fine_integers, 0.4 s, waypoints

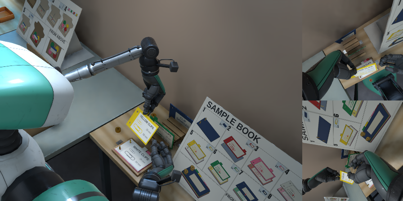R 492 -8 127, 51 84 18, 66 -25 -71, 17, tips 15 31 124, 21 63 126, 4 63 125, -13 63 122, -28 65 110. L 549 106 156, -65 -16 -74, -75 5 66, 0, tips 15 -39 125, 17 -52 126, 6 -44 65, -10 -41 57, -22 -41 52. Base. Camera -54 -510 1000, 52 52 -68, 73 -68 4
49157,-801,12697,-14735,-1703,-10778,1729,1519,3071,12411,2054,6333,12572,367,6267,12524,-1273,6303,12150,-2782,6515,10956,54949,10589,15560,17532,-17311,-4991,0,1484,-3926,12466,1654,-5168,12564,624,-4442,6459,-1040,-4145,5739,-2180,-4149,5212,0,0,0

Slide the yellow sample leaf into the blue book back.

49195,-832,13405,-14086,-2125,-11310,1743,1521,3047,12410,2054,6412,12504,368,6193,12443,-1236,6250,12161,-2776,6520,10954,54119,10749,14892,17152,-17107,-5315,0,1511,-4706,12167,1767,-4422,12298,622,-4443,6448,-1010,-4126,5750,-2142,-4150,5198,17,-17,4
